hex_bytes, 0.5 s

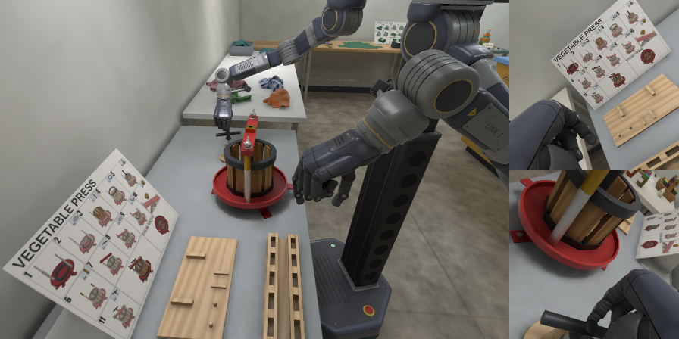R -111 531 1096, 0 100 0, 1 0 -100, 3, tips 15 35 124, 15 62 125, 6 44 66, -9 40 59, -21 39 53. L 115 303 368, 0 100 0, 100 0 -7, 30, tips 15 -16 124, 15 -78 125, 6 -44 74, -10 -40 66, -21 -39 59. Base. Camera 666, 1 55 83, 100 -1 0

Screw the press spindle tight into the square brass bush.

8148CC4D08097FD690FFF7FE80F7FF7FF7F380080180E7DE7F48087FC7FC80E7E9800800800800800800B02800800800800800800800800800800800800800800800800800800
